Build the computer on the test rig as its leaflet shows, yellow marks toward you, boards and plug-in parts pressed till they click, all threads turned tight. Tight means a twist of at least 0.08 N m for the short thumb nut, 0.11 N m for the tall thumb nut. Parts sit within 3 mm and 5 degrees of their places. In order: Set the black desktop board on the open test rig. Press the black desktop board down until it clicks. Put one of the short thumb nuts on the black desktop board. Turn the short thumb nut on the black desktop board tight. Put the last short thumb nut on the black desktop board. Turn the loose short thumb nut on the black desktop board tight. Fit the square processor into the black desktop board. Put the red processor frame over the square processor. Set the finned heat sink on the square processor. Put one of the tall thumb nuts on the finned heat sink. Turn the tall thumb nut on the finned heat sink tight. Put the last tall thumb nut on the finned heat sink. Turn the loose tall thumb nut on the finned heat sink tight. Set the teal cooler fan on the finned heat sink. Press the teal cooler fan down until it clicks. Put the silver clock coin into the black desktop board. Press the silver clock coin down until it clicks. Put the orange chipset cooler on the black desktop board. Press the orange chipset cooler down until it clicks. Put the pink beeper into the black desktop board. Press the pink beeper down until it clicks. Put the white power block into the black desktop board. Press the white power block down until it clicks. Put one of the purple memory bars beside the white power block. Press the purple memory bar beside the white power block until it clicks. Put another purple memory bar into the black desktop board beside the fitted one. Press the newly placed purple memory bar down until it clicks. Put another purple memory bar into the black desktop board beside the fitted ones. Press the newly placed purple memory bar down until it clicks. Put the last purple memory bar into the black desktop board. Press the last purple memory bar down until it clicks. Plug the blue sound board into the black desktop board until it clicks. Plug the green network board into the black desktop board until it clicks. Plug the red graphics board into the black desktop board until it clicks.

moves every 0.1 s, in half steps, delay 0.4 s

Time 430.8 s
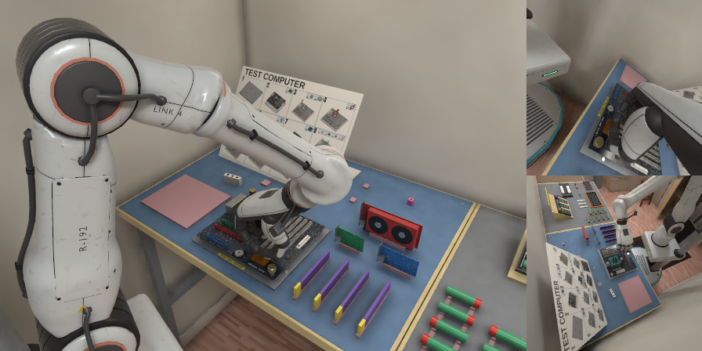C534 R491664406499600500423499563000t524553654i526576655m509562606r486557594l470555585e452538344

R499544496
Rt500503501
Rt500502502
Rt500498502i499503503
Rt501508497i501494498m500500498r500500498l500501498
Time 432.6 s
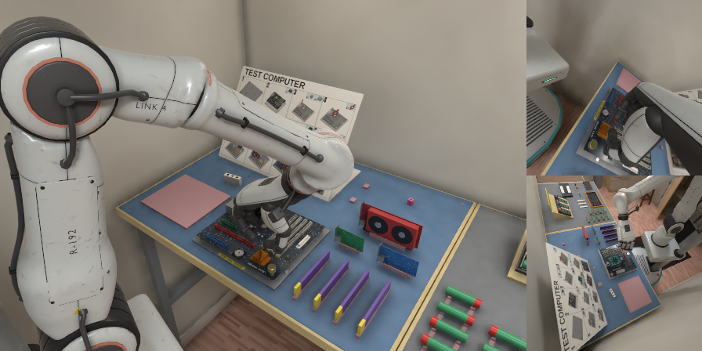C534 R491656406499600500422499563009t524544655i525588657m509562606r486557594l470556584e448537341

Rt500480518i496525519
Rt500459522i496546520
Rt501451514i498544510
Rt498463502i501526501
Rt497482497i501513497
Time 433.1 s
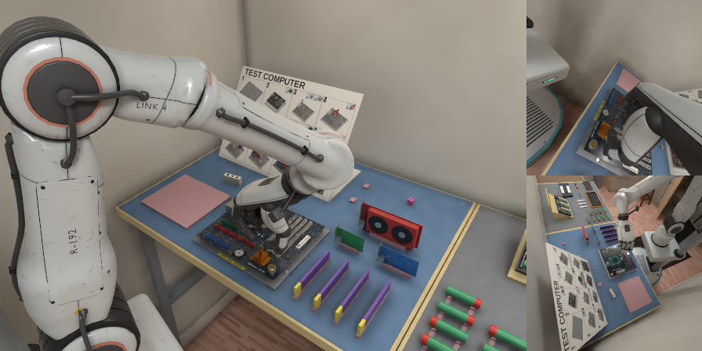C534 R491656406499600500422499563015t524542659i524593662m509562606r486557594l470556584e448537341

Rt497493498i501506498
hold
hold
hold
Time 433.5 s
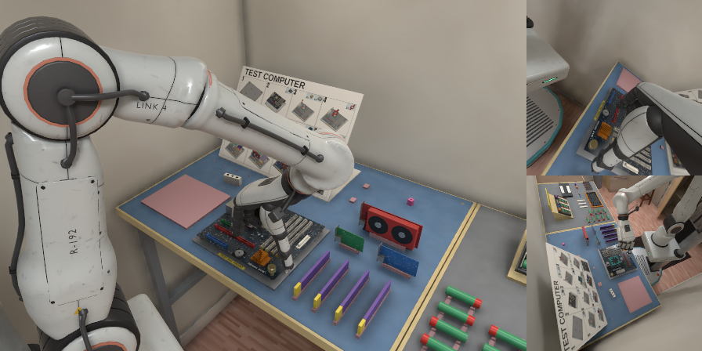C534 R491656406499600500422499563094t523487676i521644678m509562606r486557594l470556584e448537341

R500480500t500502501i500499500
R502460500500504500500t500508501i500494500
R515442505500512500500t500512501i500491499
R536440514500520500500t500513501i500492499
R563452528500528500500i500491499
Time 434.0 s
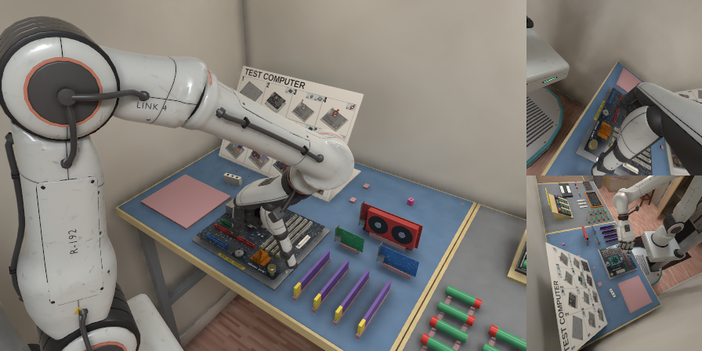C534 R491655406499600500422499563096t521485675i522642678m509562606r486557594l470556584e447537341

R584474537500534500500i500488500
R597490544500540500500t500503498i500487500
R599498544500544500500t500509499i500487500
R597500544500548498500t500511500i500487500
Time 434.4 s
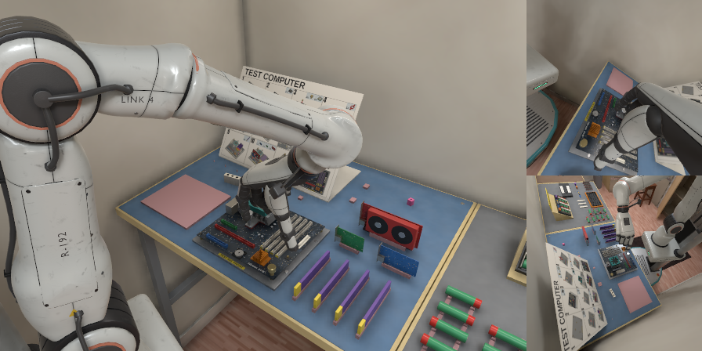C534 R499643409499600500432499573074t522501678i522630678m509562606r486557594l470556584e446537339

R597500544503552497500t500512500i500488500
R599500544503554497500t500512500i500488500
R595500541501554496500t500511500i500489500
R597498544501556494500t499511500i499489500
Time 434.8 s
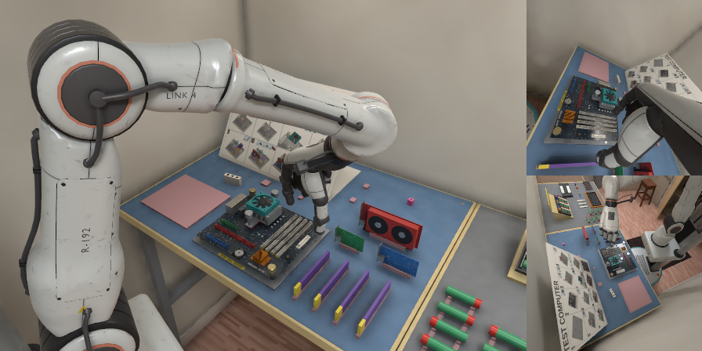C534 R520642419497600499459500591057t522508677i522612678m509562606r486557594l470556584e456540345

R597498544503556495500t500511500i500489500
R599498544503558495500t500511500i500489500
R599500544501558494500t500511500i500495500
R595498543501554494500t500511500i500496500
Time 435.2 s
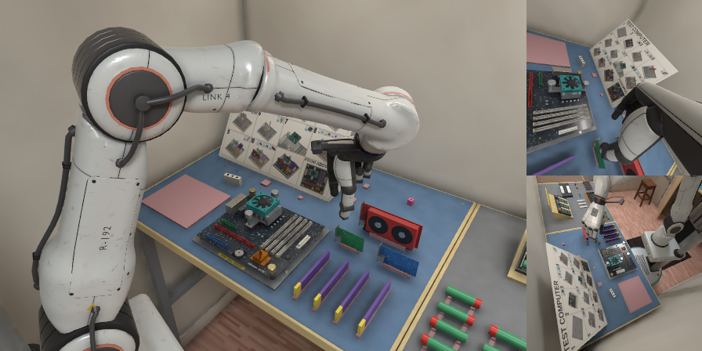C534 R541642429497600499499501600036t521523677i522598678m509562606r486557594l470556584e464543349

R596498546501552494500t500511500
R596498546501550494500t500501499i500496499m500500499
R596502546501548494500t500504498i500493498m500500497r500500497l500500498
R595518545501544494500t500504500i499500500m500499500r499500500l501500500
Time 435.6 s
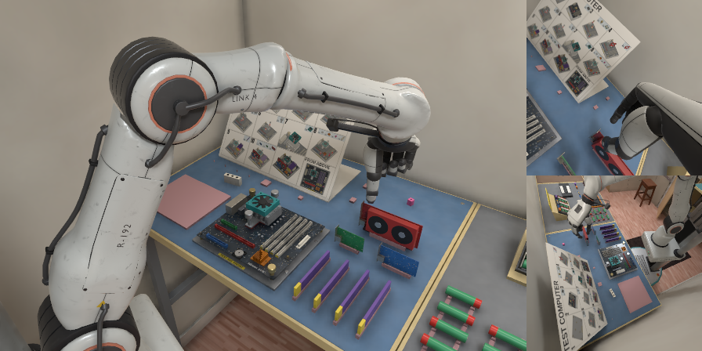C534 R562642440497600499540502592017t521537677i522589678m509562606r486557594l470556584e472548355

R586536539501540494500t500502501i500503501m500500501r500500501
R561556528501534494500t500502501l500500501
R537564518501526494500t500501500i500499500
R517556508501516496500t500502500i499500500
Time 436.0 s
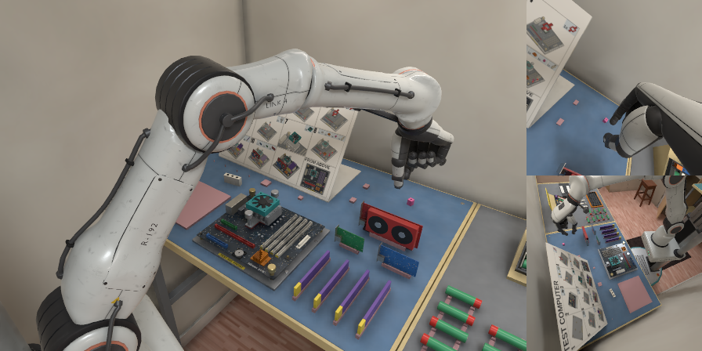C534 R583643450497600500570503572008t521543676i522583677m509562604r486557592l470556583e482558365

R506538501501510496500
R500520500i500501500
hold
hold
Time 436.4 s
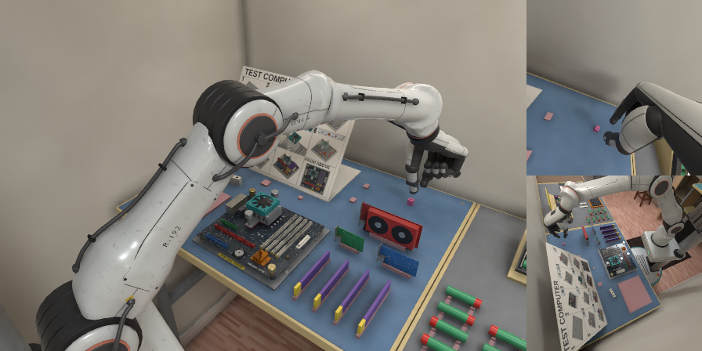C534 R593655454498600500583502556008t522545677i522586678m509562605r486557594l469555584e489567371

hold
hold
hold
R498498498
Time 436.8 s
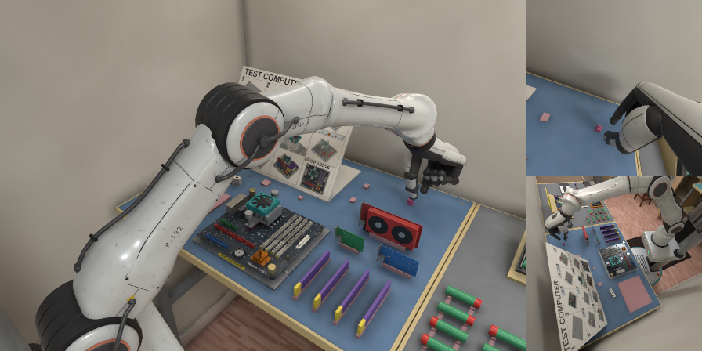C534 R593658455499600500584501555007t522546677i522586678m509562606r486557594l469555584e488567372

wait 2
R492508508500498500500
R487520520500496500500
R488530518500496500500
R492532510
R496528501500498500500
R498522500
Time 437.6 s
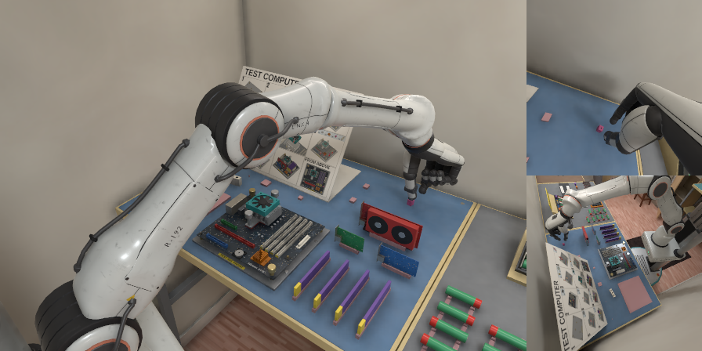C534 R592660457499600500583501556007t522546677i522586678m509562606r486557594l469555584e488568373

R500510498
hold
hold
hold
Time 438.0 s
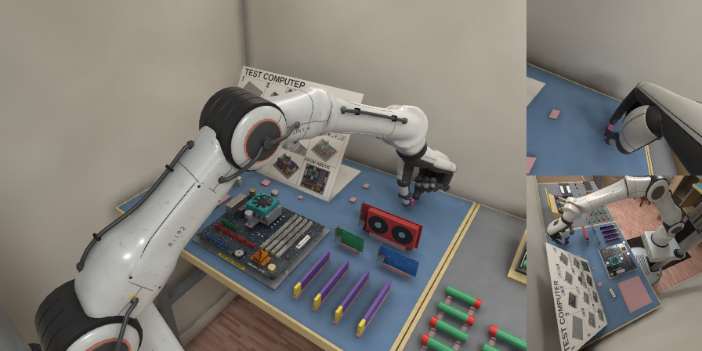C534 R591667458499600500582501557007t522546677i522586678m509562606r486557594l469555584e489570375

hold
Rt500505500i500496500
hold
Rt500505500i501495500
Rt500505500i501495500
Rt500501500i500499500
Rt500504498i500496498m500500499r500500499l501500499
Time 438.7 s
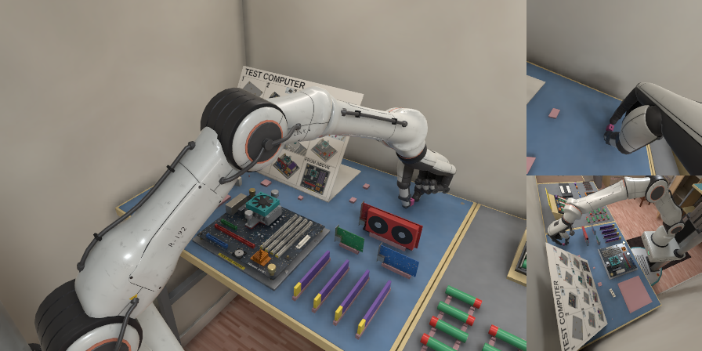C534 R591667458499600500582501557004t522548677i522585678m509562605r486557594l469555584e490570375

Rt501507497i501493497m500499495r500500496l501501496
hold
Rm500500495r500500496l501501496
Rm500500495r500500496l501501497
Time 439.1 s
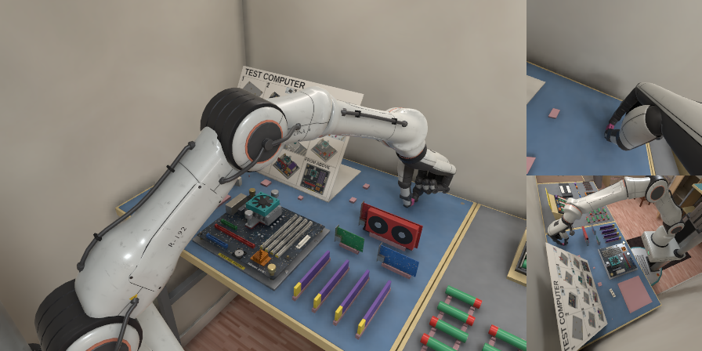C534 R591667458499600500582501557000t522550677i523582679m509562605r486557594l469555584e490570375

Rr500500496l501501497
Rm500500496r499501496l500501497
Rm500500496r499501496l500500497
Rm500500496r500501496l500501497
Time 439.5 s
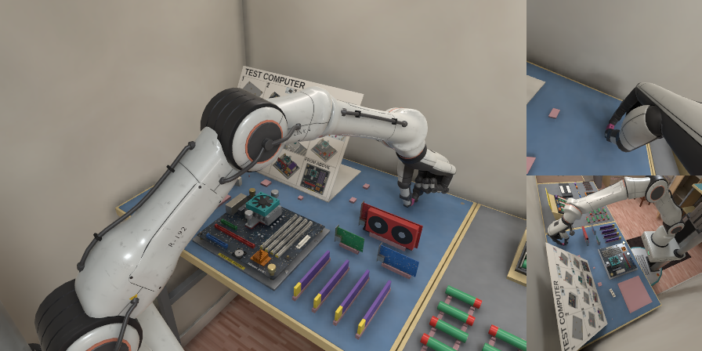C534 R591668458499600500582501557000t522551676i523581678m509562600r486557589l470557580e490570375

Rm500500496r500501496l500501497
R498488498500502500500m500501496l500501497
R498472498500504500500r499502498l500501498
R497450497500510498500m500502498
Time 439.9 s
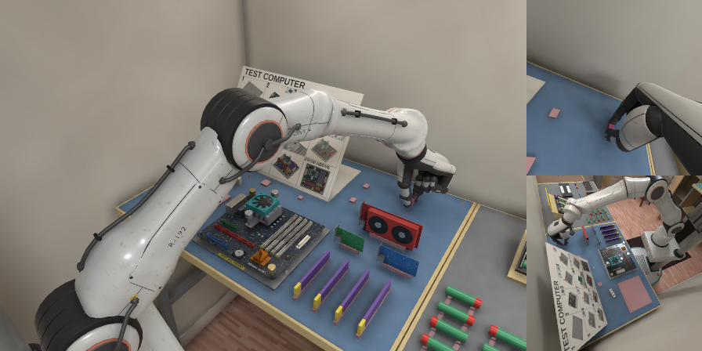C534 R591667458499600500582501557000t522551676i523581678m509562594r486558584l470558576e490570375

R493432496500522498500
R480422489500536500500r500502499
R462418477500548500500
R444430465498556500500
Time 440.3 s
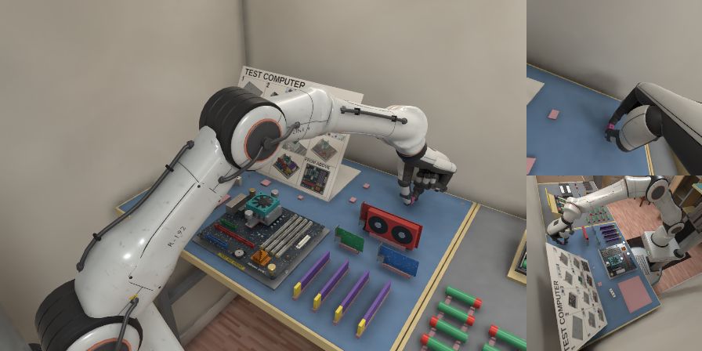C534 R591664458499600500583501555000t522551676i523581678m509563590r486560580l469559572e488568374

R431448460498560500500
R425470457496564501500
R428486456496564501500
R427496458496562501500
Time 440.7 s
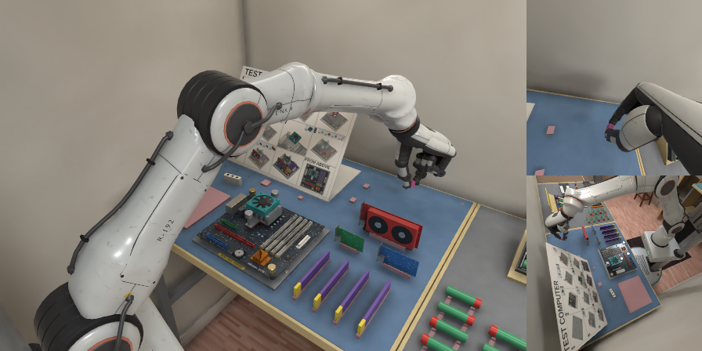C534 R585648454500600502596500528000t522551676i523581678m509564589r486561580l469560572e478558372

R429498458496562501500
R429500458495564503500
R433502459495562503500
R433502461497562503500
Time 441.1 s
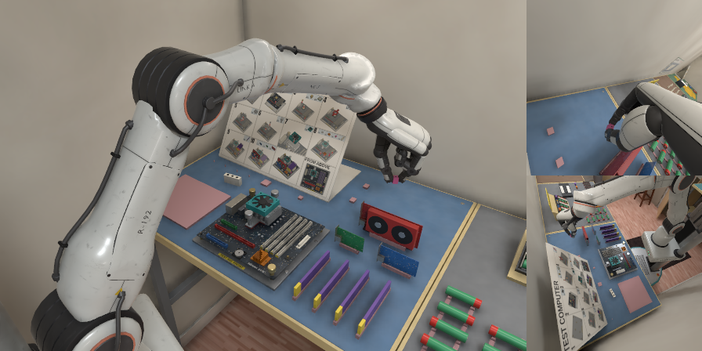C534 R570642445501600502598499481000t522551676i523581678m509564589r486561579l469560572e468552370

R435502461497562503500
R435500461495562503500
R433502461497562505500
R433502461497562503500
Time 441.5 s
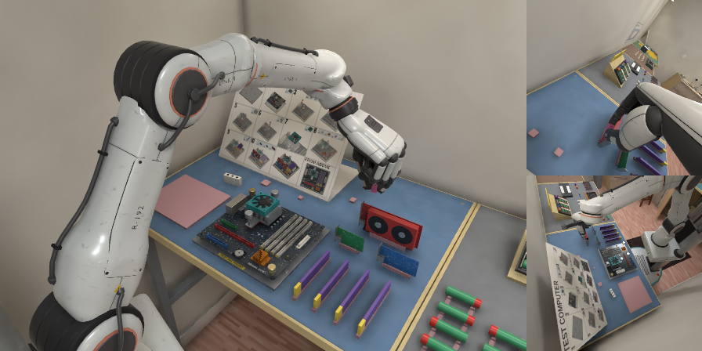C534 R555642436502600501579499438000t522551676i523581678m509564589r486561579l469560572e464551372

R431502458497564503500
R431500458497562505500
R430500456497562505500
R428502456499562504500
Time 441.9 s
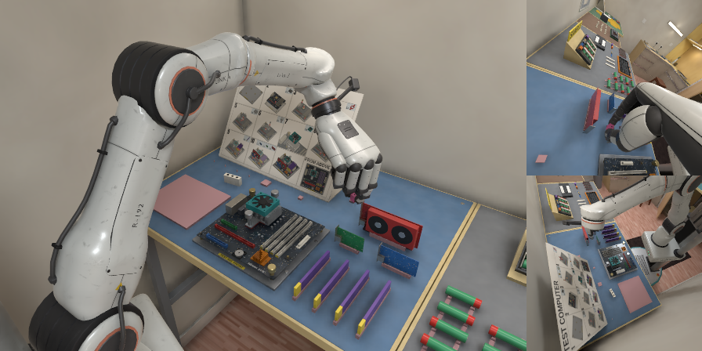C534 R541642428502600500542499409000t522551676i523581678m509564589r486561579l469560572e464552374

R422502454499562504500
R419512450499562506500
R421528450499560506500
R433548459499556504500
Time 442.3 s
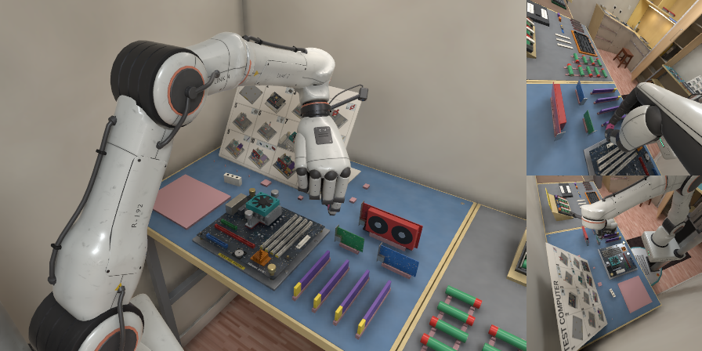C534 R527641419501600499497499400000t522551676i523581678m509564589r486561579l469560572e463550371

R455564472499546504500
R477564485499532504500
R491548494499516504500
R497526497502508502500
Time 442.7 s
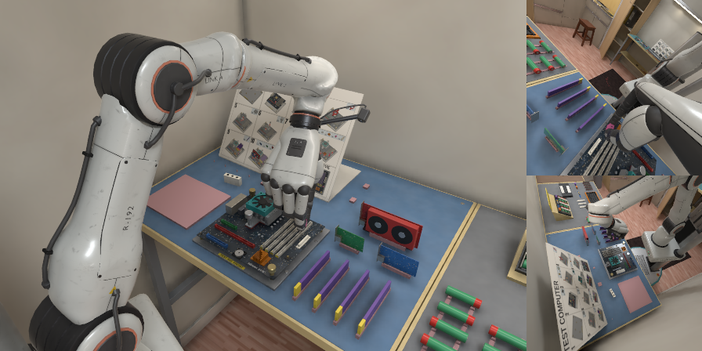C534 R510646409500600498453498412000t522551676i523581678m509564589r486561579l469560572e461547365

R499510496
hold
hold
hold
